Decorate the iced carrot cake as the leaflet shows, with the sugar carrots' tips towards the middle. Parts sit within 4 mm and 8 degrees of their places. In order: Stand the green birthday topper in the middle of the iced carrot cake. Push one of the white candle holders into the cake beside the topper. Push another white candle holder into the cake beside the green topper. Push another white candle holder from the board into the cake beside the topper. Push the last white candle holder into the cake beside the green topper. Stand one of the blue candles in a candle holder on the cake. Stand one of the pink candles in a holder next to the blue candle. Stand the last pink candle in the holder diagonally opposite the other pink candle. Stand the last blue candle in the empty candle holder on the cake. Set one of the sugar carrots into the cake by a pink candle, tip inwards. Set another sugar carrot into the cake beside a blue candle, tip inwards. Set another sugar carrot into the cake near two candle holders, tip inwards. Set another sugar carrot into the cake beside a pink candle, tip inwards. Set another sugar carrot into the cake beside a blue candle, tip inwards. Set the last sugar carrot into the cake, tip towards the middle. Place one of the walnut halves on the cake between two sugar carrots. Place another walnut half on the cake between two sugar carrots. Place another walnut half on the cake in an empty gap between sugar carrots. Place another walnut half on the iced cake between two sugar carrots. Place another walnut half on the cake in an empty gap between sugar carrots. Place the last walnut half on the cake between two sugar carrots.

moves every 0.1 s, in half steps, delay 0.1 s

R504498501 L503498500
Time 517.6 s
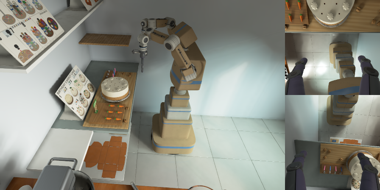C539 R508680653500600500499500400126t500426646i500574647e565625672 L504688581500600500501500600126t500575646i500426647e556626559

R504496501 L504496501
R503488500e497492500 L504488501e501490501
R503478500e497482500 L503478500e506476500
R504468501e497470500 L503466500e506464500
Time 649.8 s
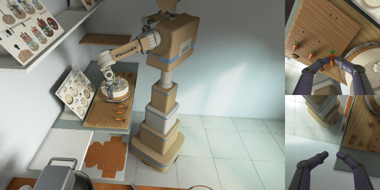C539 R511698667499600500401499487019t500482646i500517646e552616697 L440730531499600501440499580009t500513646i500487647e450626488

L504460609499398499500
L505480610499406499500e464514601
L504494595500420500500e474512594
L503510564500448500500e487518565
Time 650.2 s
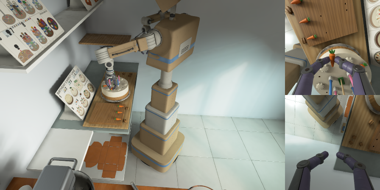C539 R511698667499600500401499487019t500482646i500517646e552616697 L440723553500600500403500525009t500513646i500487647e443627504

L504520531500474500500
L503516508
hold
L504500498
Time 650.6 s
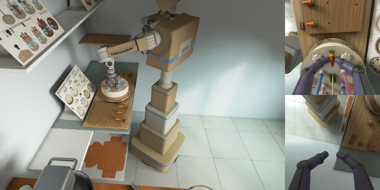C539 R511698667499600500401499487019t500482646i500517646e552616697 L440727559500600500400500507009t500513646i500487647e442630513

hold
L503498500500498500500
L504500501
L506504503
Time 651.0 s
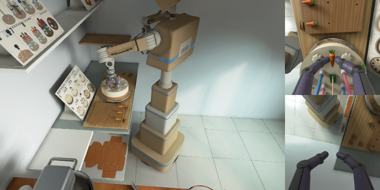C539 R511698667499600500401499487019t500482646i500517646e552616697 L441727559500600500400500506009t500513646i500487647e442631513

L506508503
L504508501500498500500
L504508501
L504508501
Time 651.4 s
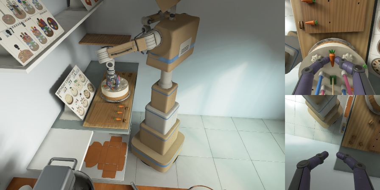C539 R511698667499600500401499487019t500482646i500517646e552616697 L441729560500600500400500505009t500513646i500487647e442632514

L504510501
L503510500
L503508500
L503506500t500498500i500503499
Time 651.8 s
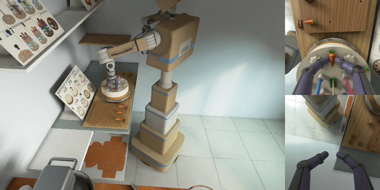C539 R511698667499600500401499487019t500482646i500517646e552616697 L441732560500600500400500505009t500513646i500487647e442633514

Lt500499500i500501500
L503500500t500501500i500499500
Lt500503500i500497500
Lt500505500i500495500
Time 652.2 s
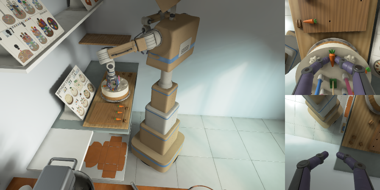C539 R511698667499600500401499487019t500482646i500517646e552616697 L441733560500600500400500505011t500514647i500486647e442634515

Lt500506500i500495500
hold
hold
Li500499500
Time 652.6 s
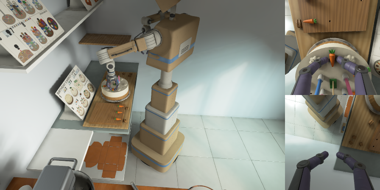C539 R511698667499600500401499487019t500482646i500517646e552616697 L441733560500600500400500505021t500519646i500482647e442634515

hold
Lt500500499
hold
Lt500499500i500501500
hold
L504494498
L504478498
L503460497500496500500t500503500i500497500
L509448481500472500500
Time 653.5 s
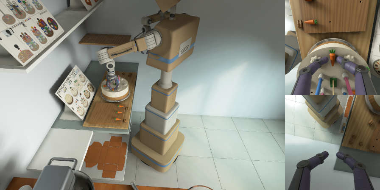C539 R511698667499600500401499487019t500482646i500517646e552616697 L441730560500600500400500505020t500519646i500482647e442633514

L520448459500444500500
L532466423500420500500
L541492396500410500500
L547520384501406499500
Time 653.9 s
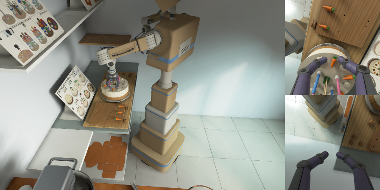C539 R511698667499600500401499487019t500482646i500517646e552616697 L445722549499600500407499463026t500522646i500479647e443629504

L545540386501404499500
L541554393500406500500
L540564400500408500500
L538562411500416500500
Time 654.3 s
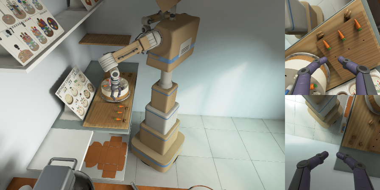C539 R511698667499600500401499487019t500482646i500517646e552616697 L454732525500600500451500413026t500522646i500479647e453628484

L531556424500428500500
L520546450501454501500e510506493
L511538477501480501500
L504520496
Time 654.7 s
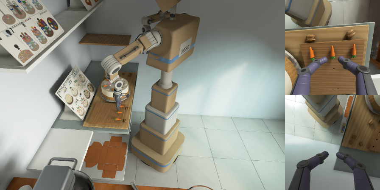C539 R511698667499600500401499487019t500482646i500517646e552616697 L458744512500600500492500400026t500522646i500479647e458629478

hold
L503496500500500500500
hold
hold
L502516504t500499500i500501500
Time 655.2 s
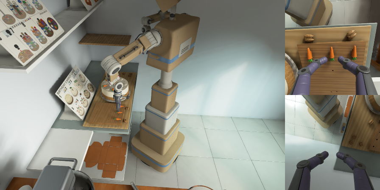C539 R511698667499600500401499487019t500482646i500517646e552616697 L459746512500600500494500400026t500522646i500479647e458630478

L500534508t500495499i500506498
L502544507t500496500i500503500
L502538504501498501500t500497499i500505499
L504522501t500501500i500499500
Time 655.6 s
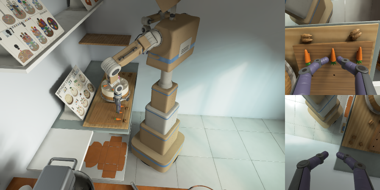C539 R511698667499600500401499487019t500482646i500517646e552616697 L458753513500600500494500400019t500518646i500483646e457634481

Lt500501500i500499500
Lt500500501i500499501
Lt500496501i500503501
Lt500495500
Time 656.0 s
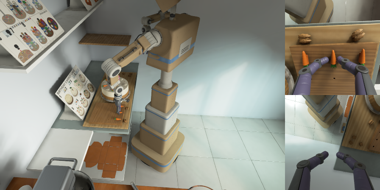C539 R511698667499600500401499487019t500482646i500517646e552616697 L458755513500600501494501400019t500518646i500482646e457636483

Lt500494500i500505500
Lt500494500i500506500
Lt500500499i500506500
Lt500497498i500504498
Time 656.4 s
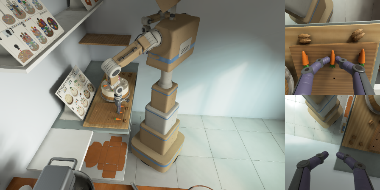C539 R511698667499600500401499487019t500482646i500517646e552616697 L458755513500600500494500400010t500513647i500487647e457636482

Lt500494497i500507496
Li500505497
Lt500493498i500506498
Lt500494498
